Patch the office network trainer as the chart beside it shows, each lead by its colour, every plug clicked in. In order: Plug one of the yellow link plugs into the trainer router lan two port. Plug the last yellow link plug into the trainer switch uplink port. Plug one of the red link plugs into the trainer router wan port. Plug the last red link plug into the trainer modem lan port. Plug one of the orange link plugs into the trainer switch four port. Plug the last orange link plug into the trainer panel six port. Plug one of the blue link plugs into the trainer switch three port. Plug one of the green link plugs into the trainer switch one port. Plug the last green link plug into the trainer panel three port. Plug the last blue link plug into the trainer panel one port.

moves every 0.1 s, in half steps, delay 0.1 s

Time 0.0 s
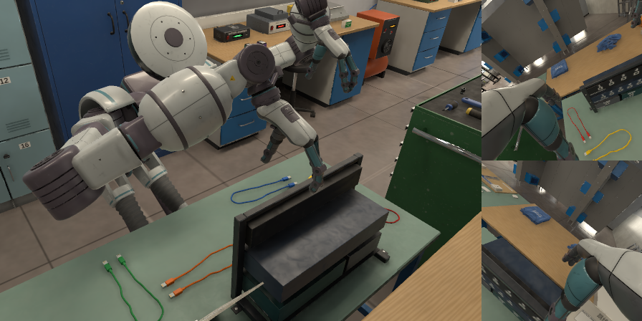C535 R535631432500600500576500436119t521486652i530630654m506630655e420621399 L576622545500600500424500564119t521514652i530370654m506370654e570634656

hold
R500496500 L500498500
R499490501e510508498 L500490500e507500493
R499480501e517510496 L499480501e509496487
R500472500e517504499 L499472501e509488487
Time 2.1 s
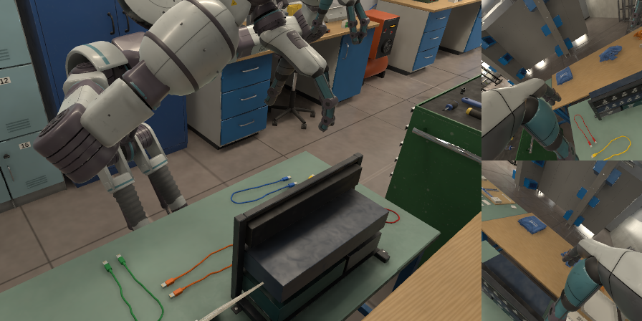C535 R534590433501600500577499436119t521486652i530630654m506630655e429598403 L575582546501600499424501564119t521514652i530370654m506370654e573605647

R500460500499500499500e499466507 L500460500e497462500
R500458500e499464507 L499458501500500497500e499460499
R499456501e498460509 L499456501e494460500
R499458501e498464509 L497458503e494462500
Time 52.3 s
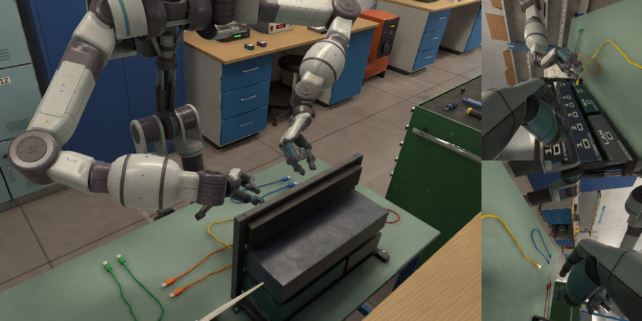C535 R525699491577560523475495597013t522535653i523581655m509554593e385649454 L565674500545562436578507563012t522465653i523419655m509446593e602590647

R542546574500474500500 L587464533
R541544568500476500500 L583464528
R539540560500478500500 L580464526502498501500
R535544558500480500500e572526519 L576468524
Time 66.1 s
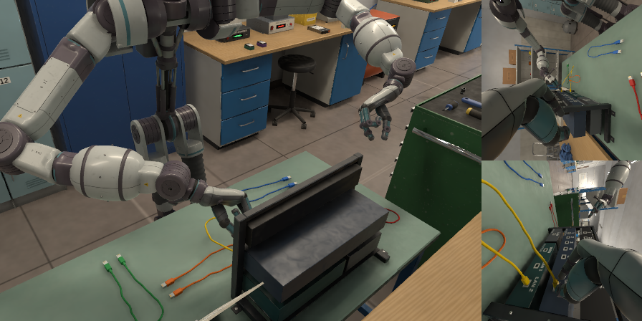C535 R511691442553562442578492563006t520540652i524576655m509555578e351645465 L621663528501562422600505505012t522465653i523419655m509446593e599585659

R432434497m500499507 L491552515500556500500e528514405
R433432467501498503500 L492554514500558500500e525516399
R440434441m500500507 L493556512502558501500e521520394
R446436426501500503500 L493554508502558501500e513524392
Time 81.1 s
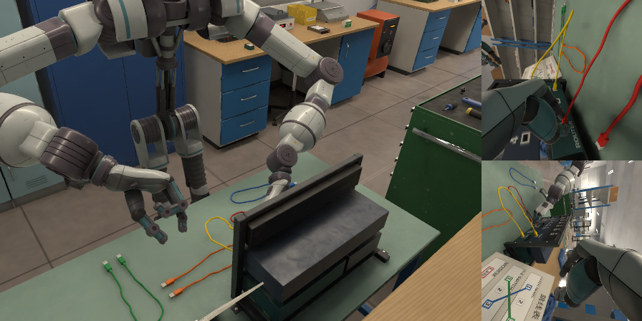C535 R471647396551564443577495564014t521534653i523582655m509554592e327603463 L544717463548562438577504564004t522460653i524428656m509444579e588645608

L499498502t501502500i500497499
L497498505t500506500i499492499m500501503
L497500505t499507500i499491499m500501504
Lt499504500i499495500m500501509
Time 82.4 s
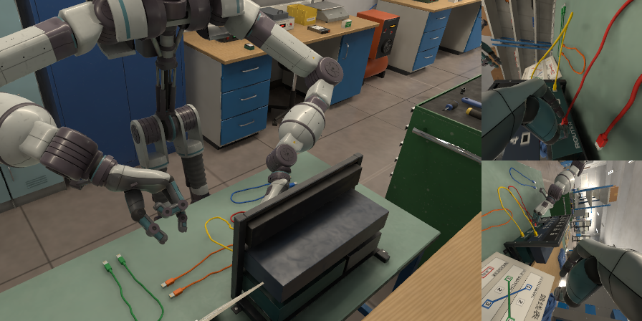C535 R471647396551564443577495564014t521534653i523582655m509554592e327603463 L544717463548562438577504564006t521461653i524422655m508446592e588645609

Lt500496500i500504500
Lt500501500i500504500
Li501505500
L500500500t500493498i501505498
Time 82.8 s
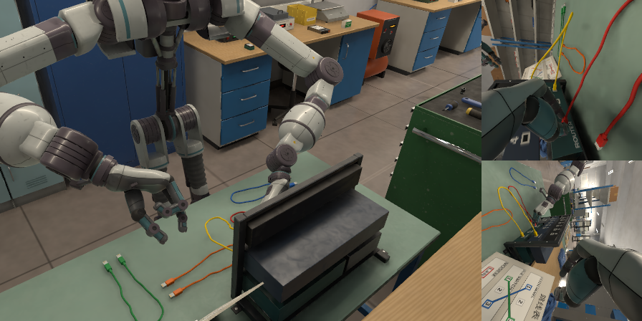C535 R471647396551564443577495564014t521534653i523582655m509554592e327603463 L544717463548562438577504564003t522459654i524426655m508446593e588645609

Lt501481494i502514495m500500497
Lt503470489i504522490m500501496
Lt504470489i505525489
Li505526489m500500496
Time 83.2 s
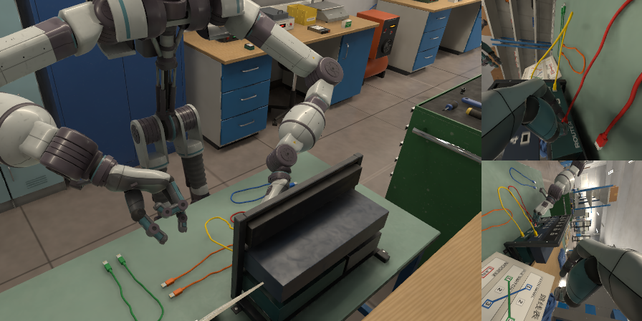C535 R471647396551564443577495564014t521534653i523582655m509554592e327603463 L544717463548562438577504564000t522456653i525428654m508446590e588645609

Lm500500496
Lt500472489m500500496
Lt504473489m500500496
hold
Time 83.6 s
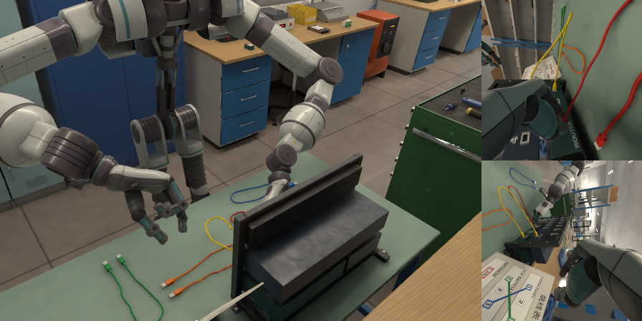C535 R471647396551564443577495564014t521534653i523582655m509554592e327603463 L544718463548562438577504564000t521456653i524428654m508446585e588645609

Lm501500496
L501498498
L502500497m500499497
L503500495
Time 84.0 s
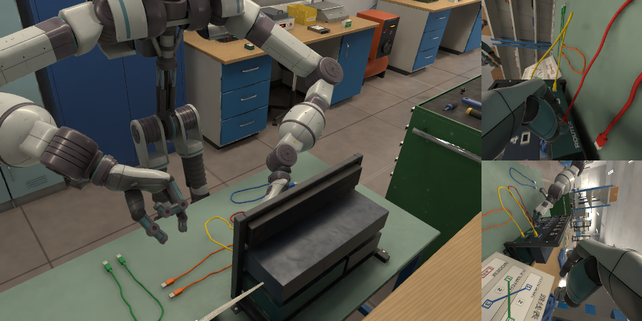C535 R471647396551564443577495564014t521534653i523582655m509554592e327603463 L544717463548562438577504564000t521456653i525428654m509446581e588645609

L505500491
L506500490
L510500487
L513500487
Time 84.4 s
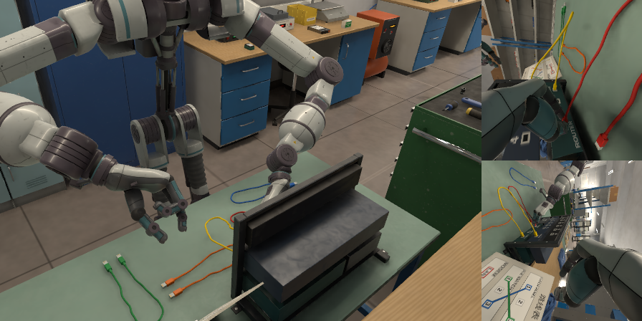C535 R471647396551564443577495564014t521534653i523582655m509554592e327603463 L544717463548562438577504564000t522456653i525428654m509445580e588645608

L514502485
L514502485
hold
hold
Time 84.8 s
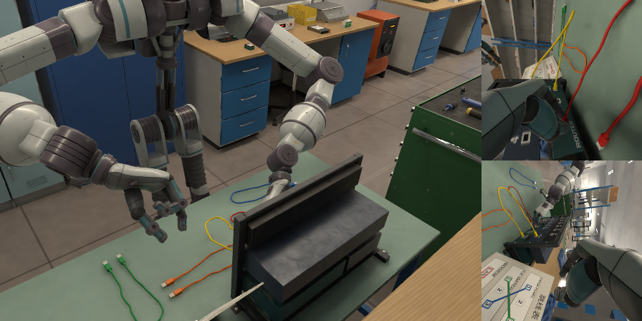C535 R470646396551564443577495564014t521534653i523582655m509554592e327603463 L544717462547562438577505564000t523456653i525428654m509445580e588644607

L513504487
hold
L514504485
L515504483
L517504480
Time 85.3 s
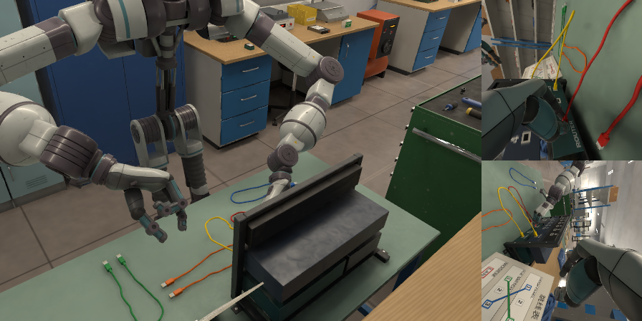C535 R470646396551564443577495564014t521534653i523582655m509554592e327603463 L544717462547563438577504563000t523456653i525428654m509445580e588644607

hold
hold
hold
L510502492
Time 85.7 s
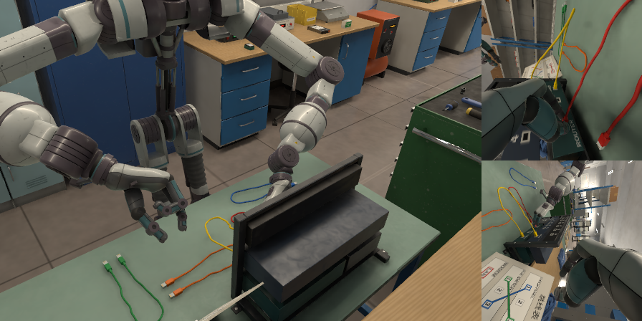C535 R471646396551564443577495564014t521534653i523582655m509554592e327603463 L545717462547563438577504563000t523457653i525429654m509445579e588644607

L505502496
L500502500
L497502505
Le501500503
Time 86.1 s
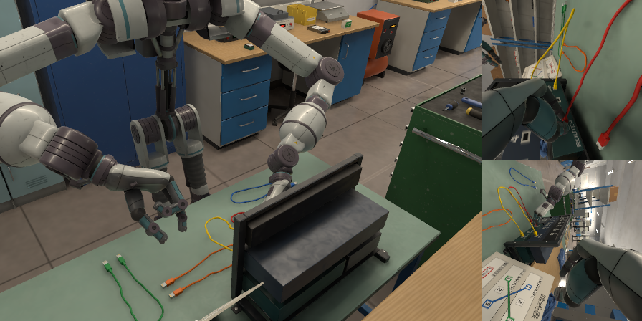C535 R471647396551564443577495563014t521534653i523582655m509554592e327603463 L545717462548562438577504564000t522456653i525429654m509445579e588645608

hold
hold
Lt503479492i503520492m500499499
Lt501493498i501507498m500500499
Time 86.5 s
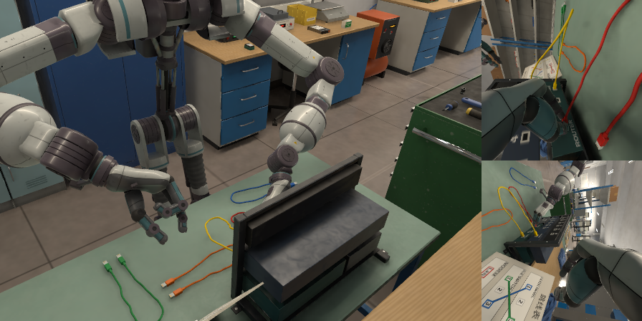C535 R471647396551565443577495563014t521534653i523582655m509554592e327603463 L545717462548562438577504564000t521457653i524428654m509444579e588645608

L499500502t500501500i501500500m500501500
Li500499500m500501501
Lt501500500
Lt501500500i500499500
Lt501502500i500498500
Lt500507500i499493500m500500503
L500500500t500507500i499493500m500500506
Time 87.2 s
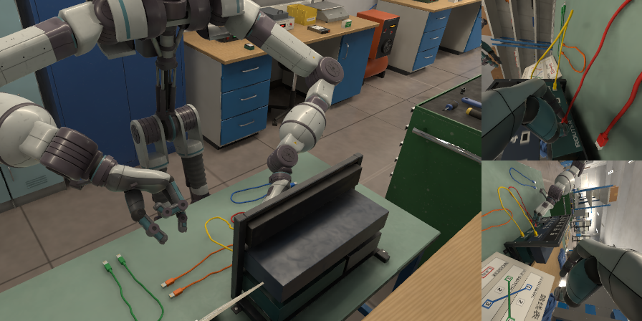C535 R471647396551564443577495564014t521534653i523582655m509554592e327603463 L545718463548562438577504564004t522460653i524425655m509445580e588645608

Lt500505500i499495500m500500505
Lt500501500m500500509
hold
Lm500500506
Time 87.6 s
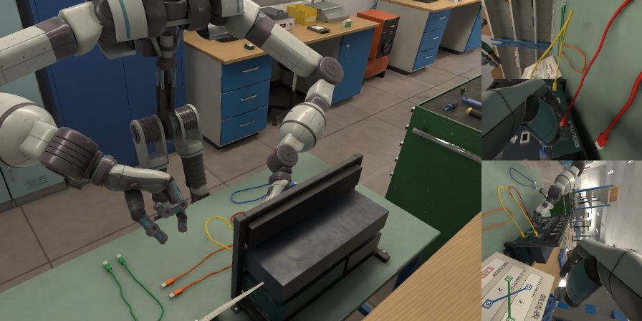C535 R471647396551564443577495564014t521534653i523582655m509554592e327603463 L545718463548562438577504564013t521465653i523419655m509446588e588645608

hold
L499498502
L490490513m500500501
L478482526
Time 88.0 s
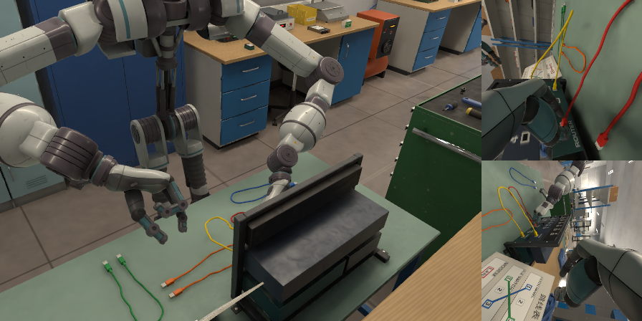C535 R471647396551564443577495564014t521534653i523582655m509554592e327603463 L544717463548562438577504564012t521465653i523419655m509446592e588645609

L465470544498502499500
L463462555498504499500
L492460553498508499500
L524468542498514499500
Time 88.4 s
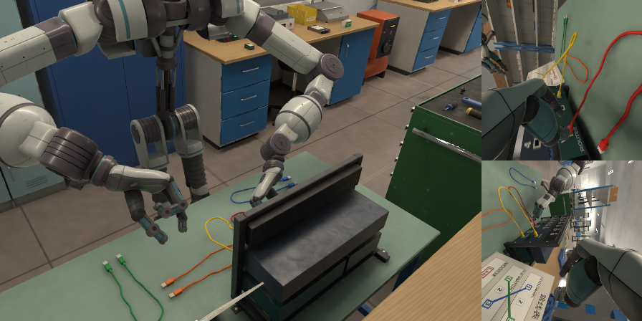C535 R471647396551564443577495564014t521534653i523582655m509554592e327603463 L538710474546561436579505561012t521465653i523419655m509446593e591642617

L554506523497516498500
L564546510496514500500
L552576503497514501500
L534578502498512499500
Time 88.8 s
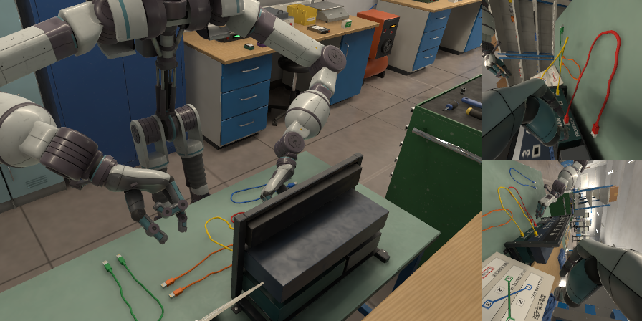C535 R471647396551565443577495564014t521534653i523582655m509554592e327603463 L549716477539559430585505552012t521465653i523419655m509446593e592639624

L516566500
L503550502
L500524500
hold
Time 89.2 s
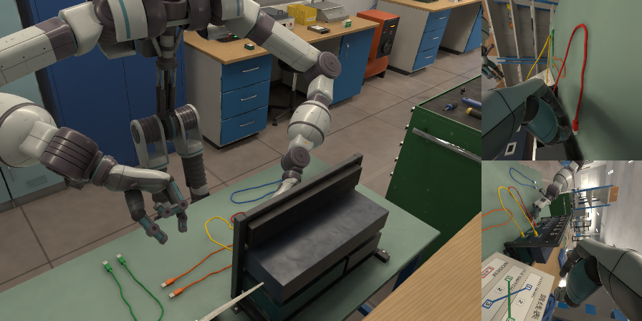C535 R471647396551564443577495564014t521534653i523582655m509554592e327603463 L551727477538559428586505550012t521465653i523419655m509446593e589646624

hold
L499502502
L500504500
L503512499500502500500
L506522497
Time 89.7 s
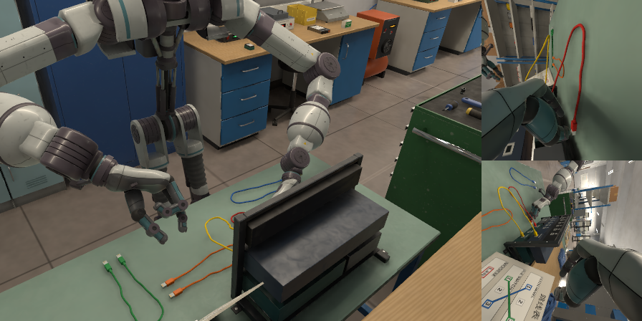C535 R471647396551564443577495564014t521534653i523582655m509554592e327603463 L551727477538559428586505550012t521465653i523419655m509446593e588646624

L509528493500502500500
L508526491
L508518491
L506514494
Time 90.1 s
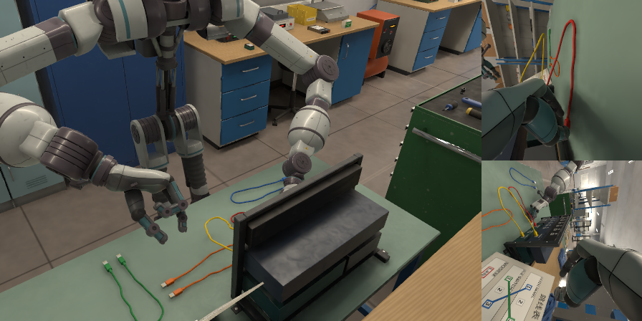C535 R471647396551564443577495563014t521534653i523582655m509554592e327603463 L552733475537559428587505549012t521465653i523419655m509446593e586649622

hold
hold
hold
hold
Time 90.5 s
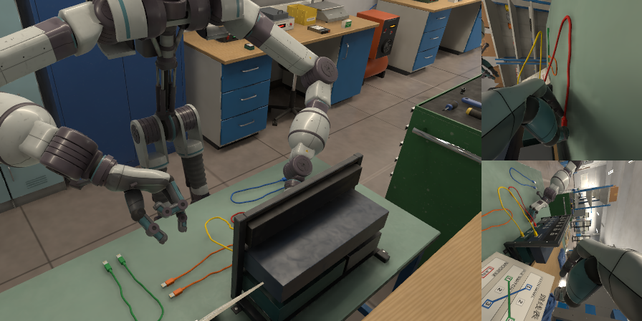C535 R471647396551564443577495564014t521534653i523582655m509554592e327603463 L553734475537559428587505549012t520465653i523419655m509446593e586649622

Lt501497500i500503500
Lt501496500i500505500
Lt501495500
Li501505500
Lt501496500i501506500
Lt501496500i501506500
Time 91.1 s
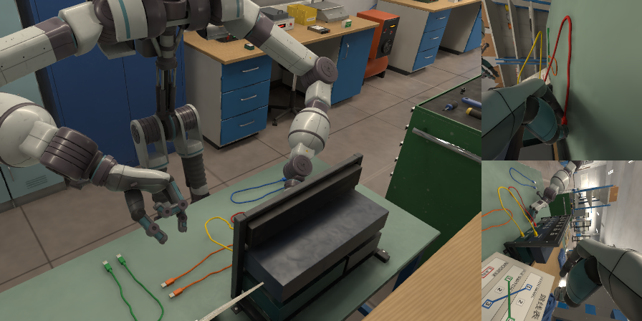C535 R471647396551564443577495564014t521534653i523582655m509554592e327603463 L553734475537559428587505549006t520460653i523423655m509446593e586650622

Lt501496500i501507499
Lt500496500i501508499
Lt501497499i501507498
Lt501492497i502511496m500500497
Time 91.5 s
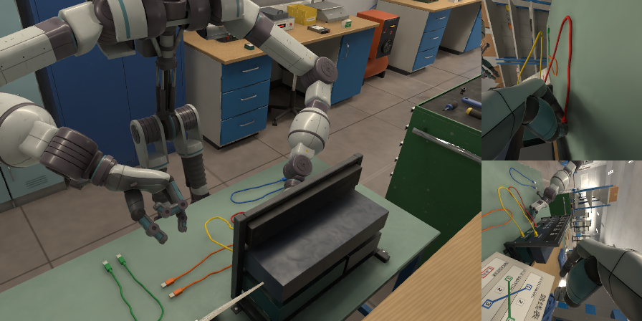C535 R471647396551564443577495564014t521534653i523582655m509554592e327603463 L553734475537559428587505549002t521458654i524426656m509446593e586650622

Lt502486495i503516494m500501496
Lt502485495
Lm500500496
Lm500500496
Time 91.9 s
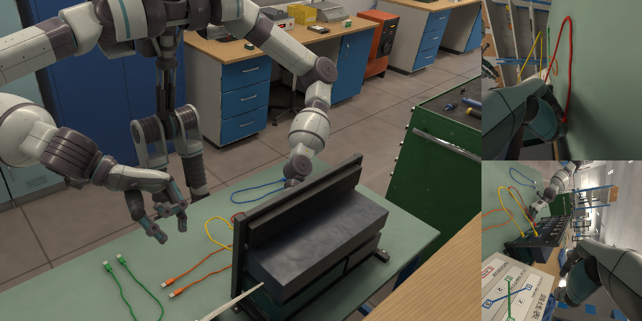C535 R471647396551564443577495564014t521534653i523582655m509554592e327603463 L553734474537559428587505549000t520457653i524428655m509447589e586650622

Lm500500496
Lm500500496
hold
L502496501i502515495m500500496
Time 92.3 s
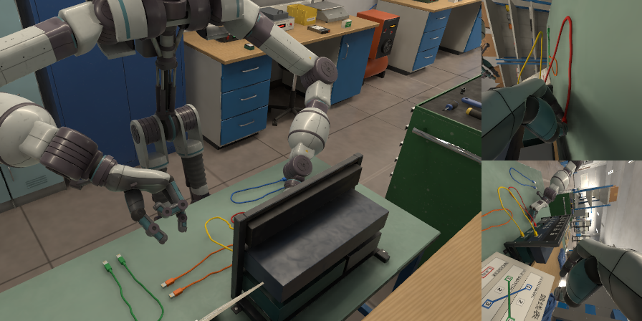C535 R471647396551564443577495564014t521534653i523582655m509554592e327603463 L553734474537559428587506549000t520457652i524428655m509446584e586650622

L500482504
L498460511500498500500t503488497i502512496m500499497
L499440521501494503500t502493498i501508498m500499498
L507434539500490504500t503494499i501506499m500499498
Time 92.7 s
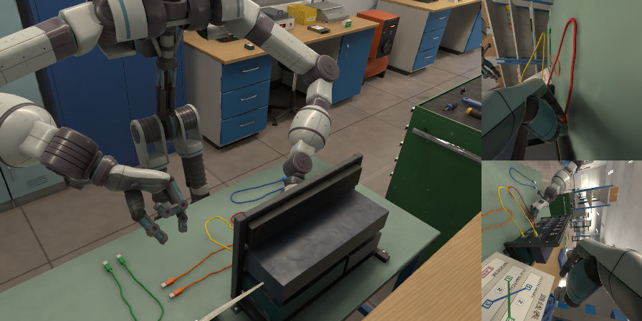C535 R471647395551564443577495564014t521534653i523582655m509554592e327603463 L553728476538559428586505550000t520457653i524428655m509446580e589645625

L520440561499488506500i501506498m500499499
L533458578500486507500t502492498i501508497
L544472582499486506500t502490497i502510497
L554486558499486506500t502488497i502511497
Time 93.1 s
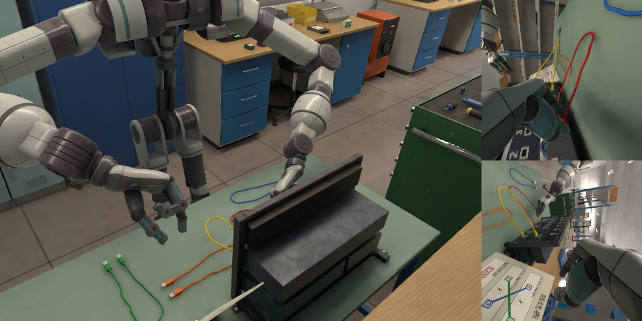C535 R471647396551564443577495564014t521534653i523582655m509554592e327603463 L558717489541561432581509558001t521458653i524428655m509444579e590639642

L561502515499490506500t502487496i502512496
L556510480498494503500t502486495i502514495
L541514471t502490497i501509497
L520510477t502494498i501505498
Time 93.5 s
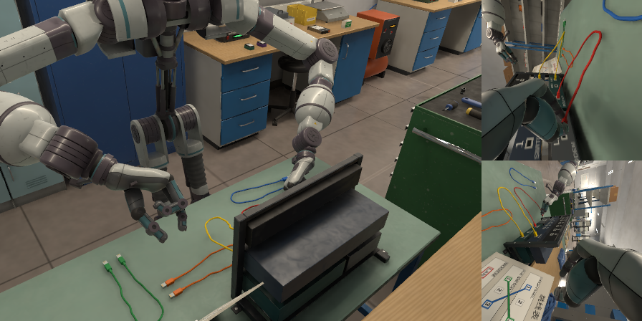C535 R471647396551564443577495563014t521534653i523582655m509554592e327603463 L569717492543561434577513562001t521458653i525429655m509444579e590639644

hold
hold
hold
hold
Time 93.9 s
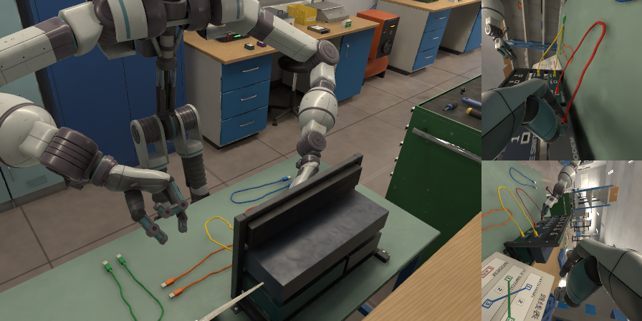C535 R471647396551564443577495564014t521534653i523582655m509554592e327603463 L571718490544561434577513563001t522458653i525428655m509444579e590639643

hold
L503500499501502498500
L503498499499506497500
L504496498498508499500
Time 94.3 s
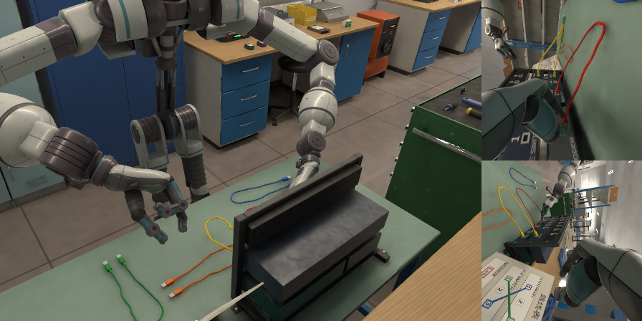C535 R471647396551564443577495563014t521534653i523582655m509554592e327603463 L571718490543561434578512562001t522458653i525428655m509444579e590638642

L504498498500508500500
L505498496500506500500
L506500494
L504500493
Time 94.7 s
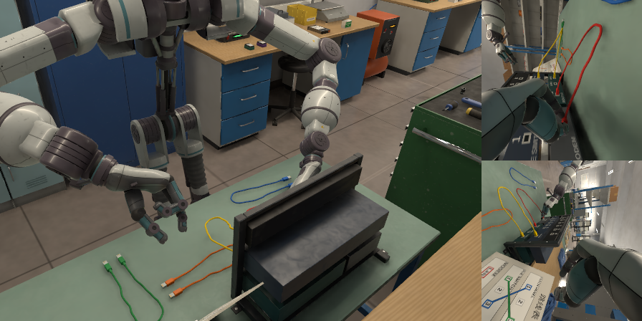C535 R471647396551564443577495563014t521534653i523582655m509554592e327603463 L572717489540560431581512558001t522458653i525428655m509444579e592636641

L504500493
hold
hold
hold
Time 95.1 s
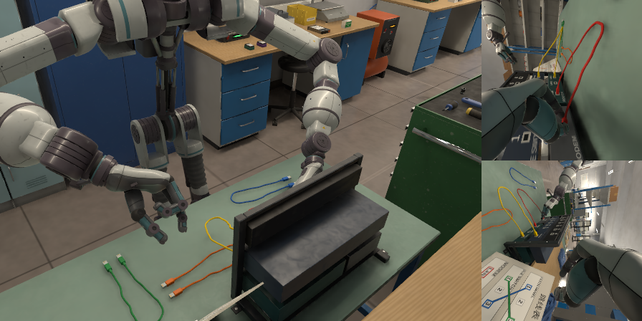C535 R471647396551564443577495564014t521534653i523582655m509554592e327603463 L572717488540560431581512558001t522458653i525428655m509444579e592636640

L503500499t502490497i501510497
L505500496t502487496i501512496
L506500494
L507500492t502486496i502513496
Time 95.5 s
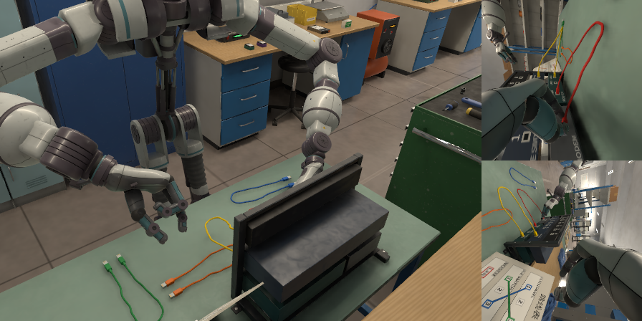C535 R471647396551564443577495564014t521534653i523582655m509554592e327603463 L573717488540560431581512558000t522457652i524428655m509444579e592636639

L508500491t502483495i503516495
L510500487t502480493i503519493
L514500485t503478492i504522491
L514500485t503476491i504525490
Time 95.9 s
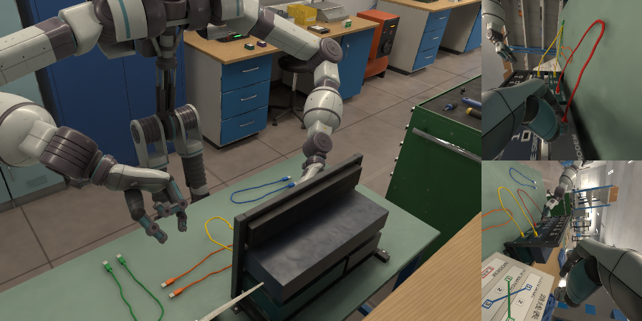C535 R471647396551564443577495564014t521534653i523582655m509554592e327603463 L573717487540561431581512558000t522456652i524428655m509444579e592635638

L515500483t503473490i504528489
L516502481
Lt501474490i503529487
hold
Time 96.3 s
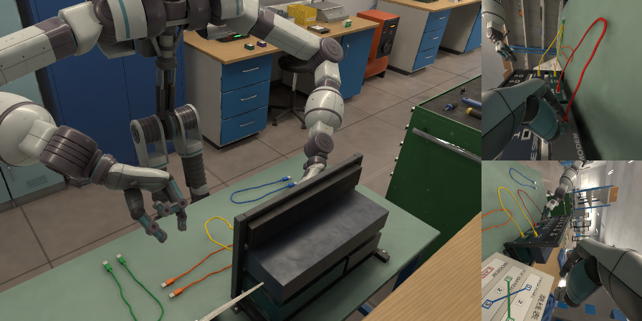C535 R470646396551564443577495564014t521534653i523582655m509554592e327603463 L575717486540561431581512558000t524456652i530429655m509444579e593635637

hold
hold
L505500491
L502500497
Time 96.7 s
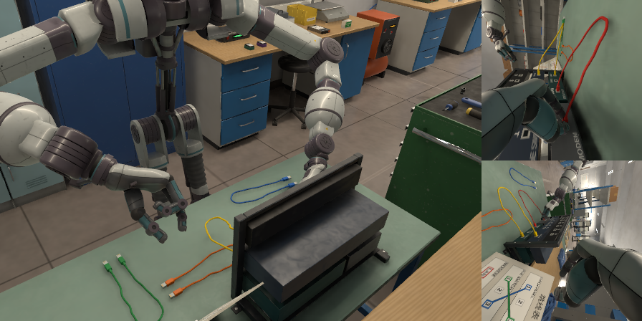C535 R470646396551564443577495564014t521534653i523582655m509554592e327603463 L575717486540561431581512558000t523456653i527429655m509444579e593635637

L498502499
L496500502
L496500502
hold
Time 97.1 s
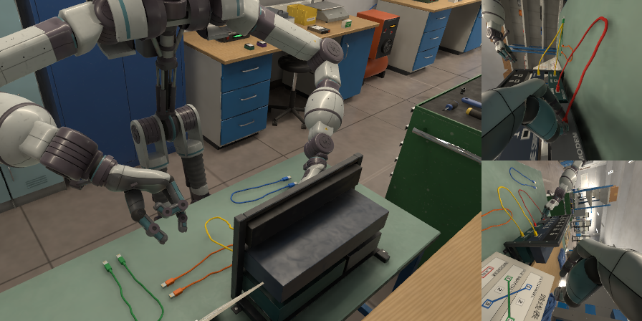C535 R471647396551564443577495563014t521534653i523582655m509554592e327603463 L574717486540560431581512558000t521456653i527429655m509444579e592636638

hold
R499518509500510500500 Lt503480493i502521491
R499536518500518500500 Lt501493498i500507498
R500542523498522499500 Lt500501500i499500500
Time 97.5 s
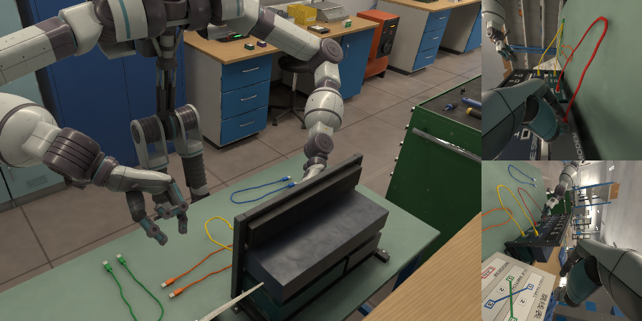C535 R471651397547565440581495558014t521534653i523582655m509554592e326602464 L574717486540560431581512558000t522457653i528429655m509444579e592636638

R498538522498520499500 Li499499500
R498538522498520499500
R499538521498520499500 L500500500t500500499i500499500
R501538522498518499500 L498498503t500502500i500498500
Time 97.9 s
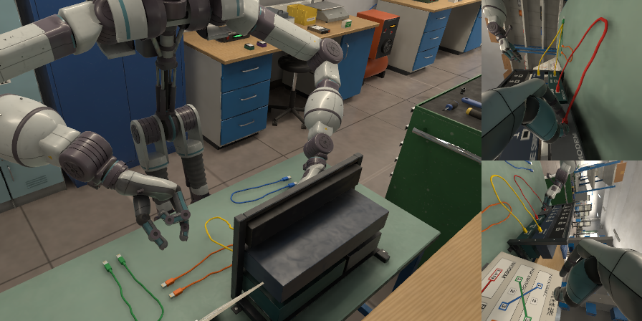C535 R470659401538564433589495546014t521534653i523582655m509554592e324602465 L574717486540560431581512558003t521459653i527427656m509444579e592636638

R499538521500518500500 L493494508t501506500i499492499m500501504
R499538521500518500500 L490490513t500508500i497492499m500501508
R500538519498518499500 L489490514t500505500m500502509
R500538519498520499500 L490490513t500501500i498498500m500500508
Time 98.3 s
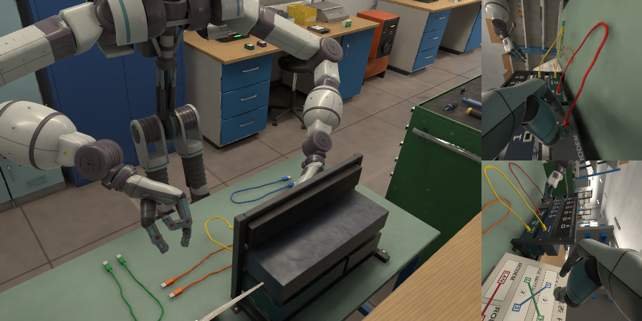C535 R470667405529564428594495534014t521534653i523582655m509554592e325607466 L572716489540560431581512558013t521466653i524419655m509446586e592635640

R501544522498524499500 L486484520i499500500m500500506
R502558529497530501500 L481472535m500500503
R499570532497536501500 L478460550m500500502
R501580538496542500500 L489446561501498498500
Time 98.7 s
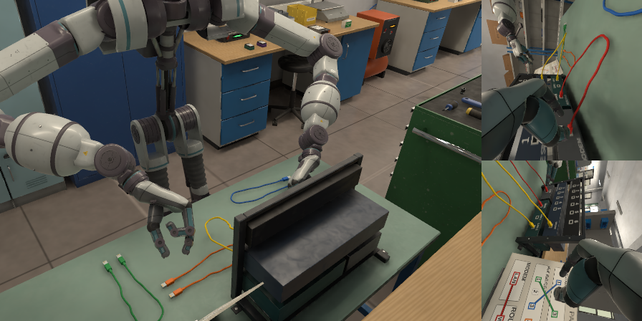C535 R469679410514563424599495514014t521534653i523582655m509554592e327622469 L569711495540561431581512558012t521465653i523419655m509446592e593631647

R501590542496546500500 L504432568503498499500
R501598545495550501500 L523424567
R501598542495550501500 L538422562502498501500
R501590538496544502500 L542434551m500500501
